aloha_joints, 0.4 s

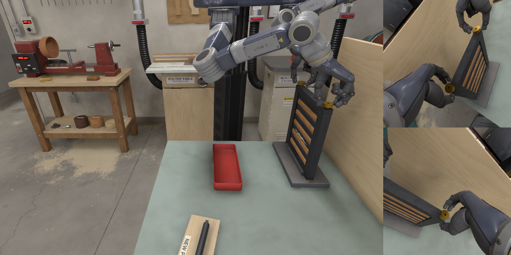R joints 41 70 -60 76 79 -80 -29, 579 -177 314, 0 0 -100, 57 82 0, 34, tips 14 22 124, 24 71 126, 7 72 125, -10 42 60, -22 40 54. L joints -8 111 -107 101 79 -93 128, 393 -56 312, -1 0 -100, -93 -36 0, 34, tips 15 -22 124, 24 -70 125, 6 -71 125, -10 -41 61, -22 -41 55. Torso joints 692. Base. Camera 945 -837 578, -78 42 -47, 48 87 -3
[-0.141, 1.938, -1.862, 1.756, 1.374, -1.619, 2.227, 0.35, 0.015, -0.022, 0.124, 0.024, -0.070, 0.125, 0.006, -0.071, 0.125, -0.010, -0.041, 0.061, -0.022, -0.041, 0.055, 0.712, 1.224, -1.046, 1.330, 1.387, -1.390, -0.510, 0.36, 0.014, 0.022, 0.124, 0.024, 0.071, 0.126, 0.007, 0.072, 0.125, -0.010, 0.042, 0.060, -0.022, 0.040, 0.054, 0.692, 0.000, 0.000, 0.000]

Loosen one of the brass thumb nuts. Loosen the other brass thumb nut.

[0.159, 1.880, -1.753, 1.967, 1.124, -1.257, 1.619, 0.34, 0.015, -0.022, 0.124, 0.024, -0.070, 0.125, 0.006, -0.071, 0.126, -0.010, -0.040, 0.065, -0.021, -0.040, 0.059, 0.730, 1.194, -1.137, 1.594, 0.909, -1.385, 0.396, 0.34, 0.015, 0.023, 0.124, 0.024, 0.071, 0.126, 0.007, 0.071, 0.126, -0.010, 0.041, 0.065, -0.021, 0.039, 0.059, 0.692, 0.000, 0.000, 0.000]
